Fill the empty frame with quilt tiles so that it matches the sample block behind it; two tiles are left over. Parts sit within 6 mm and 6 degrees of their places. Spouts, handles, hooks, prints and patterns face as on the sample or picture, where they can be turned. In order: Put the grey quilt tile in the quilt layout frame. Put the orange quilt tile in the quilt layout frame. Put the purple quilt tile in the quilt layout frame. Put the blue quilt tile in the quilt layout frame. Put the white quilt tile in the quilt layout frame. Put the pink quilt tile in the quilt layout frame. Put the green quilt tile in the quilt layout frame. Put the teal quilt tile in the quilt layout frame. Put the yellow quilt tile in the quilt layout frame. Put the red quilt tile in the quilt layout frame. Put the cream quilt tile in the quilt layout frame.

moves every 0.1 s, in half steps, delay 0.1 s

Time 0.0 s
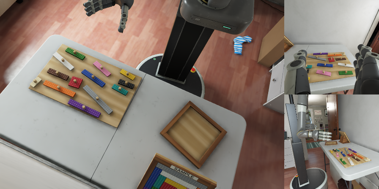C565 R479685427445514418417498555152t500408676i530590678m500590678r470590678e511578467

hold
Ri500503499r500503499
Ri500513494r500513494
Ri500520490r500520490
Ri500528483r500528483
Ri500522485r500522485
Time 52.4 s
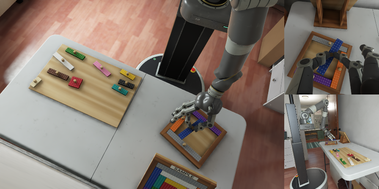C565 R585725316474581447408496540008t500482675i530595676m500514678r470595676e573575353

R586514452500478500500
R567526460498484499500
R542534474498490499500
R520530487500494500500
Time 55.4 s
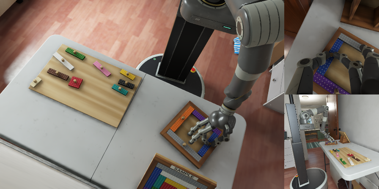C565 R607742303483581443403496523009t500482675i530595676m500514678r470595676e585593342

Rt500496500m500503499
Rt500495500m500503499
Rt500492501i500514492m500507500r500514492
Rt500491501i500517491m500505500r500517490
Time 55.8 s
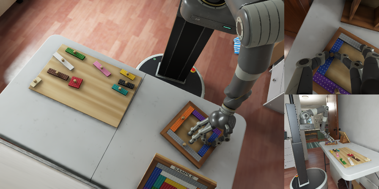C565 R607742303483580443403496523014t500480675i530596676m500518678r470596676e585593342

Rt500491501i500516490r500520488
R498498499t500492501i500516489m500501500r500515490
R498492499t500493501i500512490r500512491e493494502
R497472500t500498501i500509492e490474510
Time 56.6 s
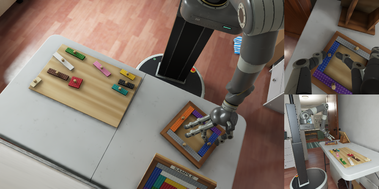C565 R604732305483580443403496524027t500472676i530622659m500523678r470622660e582584347

R411474543500506500500
R407490545500506500500t500501500r500502498
R405498547499506502500
R405500547499506502500
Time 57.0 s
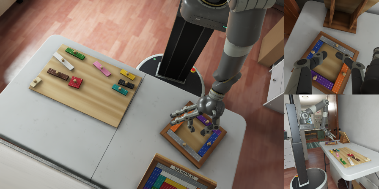C565 R585725314481580444404496528026t500474676i530624657m500523678r470625657e569575353

R408500546500506500500
R407500548500508500500
R407500548499508502500
R407500548499506502500
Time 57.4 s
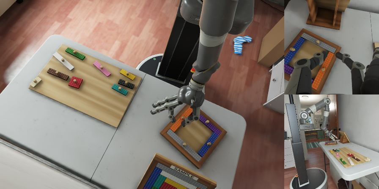C565 R564725324478580444406496533025t500475676i530624657m500523678r470624657e554574359

R407502548500506500500
R409500549500508500500
R410500547500508503500
R409500549500508503500
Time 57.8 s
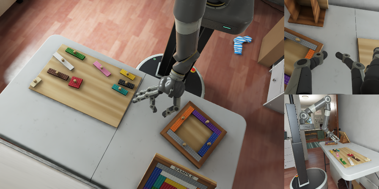C565 R545725334475580445407496537025t500475676i530624657m500523678r470624657e539574369

R409500549499508502500
R407500551500508500500
R409500552500508500500
R412500551499508502500
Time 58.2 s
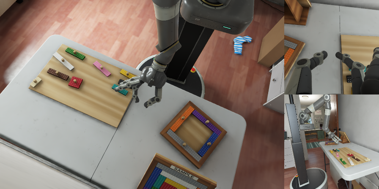C565 R522726346470579447410495543025t500475676i530624657m500523678r470624657e527573381

R410500550499508502500
R409500552500508500500
R411500553500508500500e473496550
R411500556500508503500
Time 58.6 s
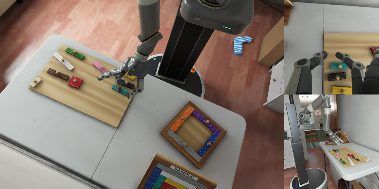C565 R502726358467579448413495548025t500475676i530624657m500523678r470624657e518572394

R412500554500508503500
R412500554500508500500
R411498556500506500500
R413498557499508502500e481506548
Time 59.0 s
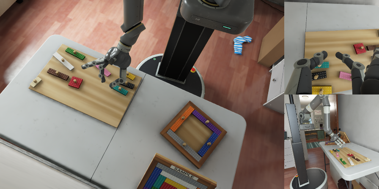C565 R482726370463579450416494553025t500475676i530624657m500523678r470624657e513573406

R414500558499508502500
R415500557500506503500
R414500558502508501500
R414500558500508500500e484514545
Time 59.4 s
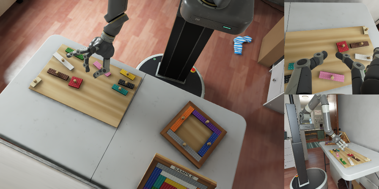C565 R462726383460578452418494557025t500475676i530624657m500523678r470624657e508575418

R414498558499506502500e484516545
R416500559499506502500e484520545
R416504559500508500500
R415510557502506501500
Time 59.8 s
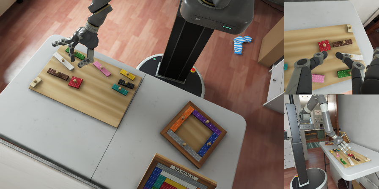C565 R443726396458578454421494562025t500475676i530624657m500523678r470624657e504579428

R419518555500506503500
R438528543
R460536527
R482532511502502501500
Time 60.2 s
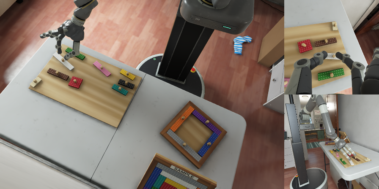C565 R426730408456578455424494565025t500475676i530624657m500523678r470624657e500588437

R496522502
R500512500
R500506500
hold
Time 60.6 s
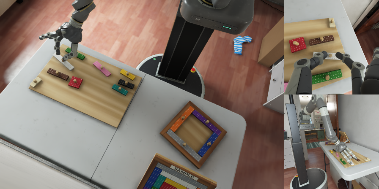C565 R423735409455578456424493565025t500475676i530624657m500523678r470624657e498593437

hold
R503500500
hold
R500502500
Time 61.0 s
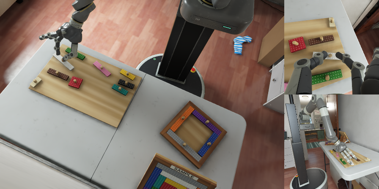C565 R423736409455578456425493565025t500475676i530624657m500523678r470624657e498593437

R501508498
R502516497
R502520497
R500518500
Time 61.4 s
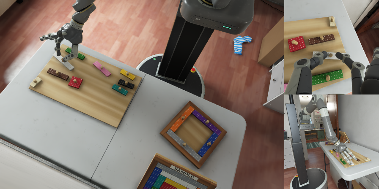C565 R424737409455578456425493565025t500475676i530624657m500523678r470624657e497595437

R500516500
R500512500t500504500m500496500
R500508500
R500506500t500505500m500496500
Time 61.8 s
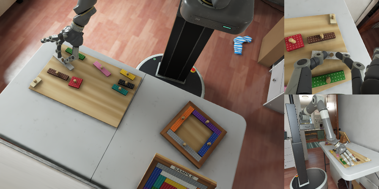C565 R424742409455578456425493565024t500475676i530624657m500522678r470624657e496598437

Rt500504500m500495500
Rt500504500
Rt500504500m500495500
R502502501t500504500m500501500
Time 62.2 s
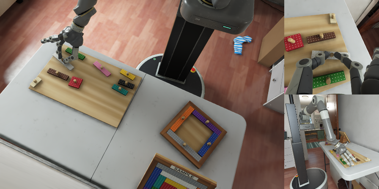C565 R424742409455578456425493565015t500480676i530624657m500518678r470624657e496599437

Rt500504500
R500502500t500501500i500499501m500496499
Ri500494505m500492498r500495504
Rt500500499i500493506r500493506
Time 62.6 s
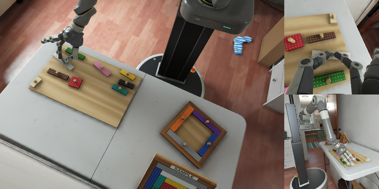C565 R424742409455578456425493565011t500483676i530624657m500517678r470624657e496599437

Rt500501499i500492506r500493506
Rt500502499i500492506m500495498r500492506
R500500500
R501484498i500495503
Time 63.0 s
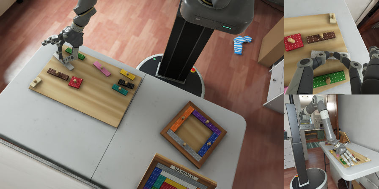C565 R424742409455578456425493565010t500482675i530614665m500515678r470615665e496599437

R504464498i500497502r500497502e509468494
R517440488e518442486
R535428476e528426483
R559438461e530428473
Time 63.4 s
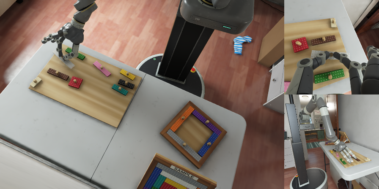C565 R426733407455578456425493565010t500482676i530611667m500515678r470612667e498592436

R578458449e529440464
R586478442498500499500e523456455
R589492441
R589498441500500500500
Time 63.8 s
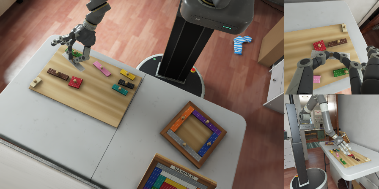C565 R444725396455578456425493566010t500482676i530611668m500515678r470611667e505578428

R589500441
R589500441
R590500443e521490438
R590500443e523492435
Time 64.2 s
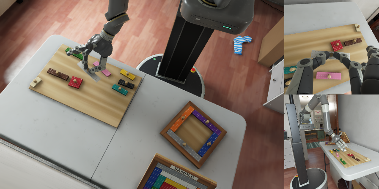C565 R464724383454577456425493566010t500482676i530611668m500515678r470611667e509573416

R589500441500502500500
R589500441
R589500441
R590502440
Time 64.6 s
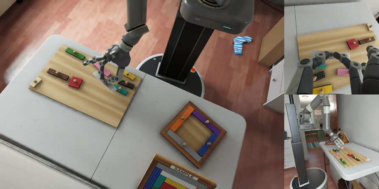C565 R484724370454578457426493567010t500482676i530611668m500515678r470611667e515572402

R591502441e535504434
R590500443e540504433
R589500441e542506434
R589500441
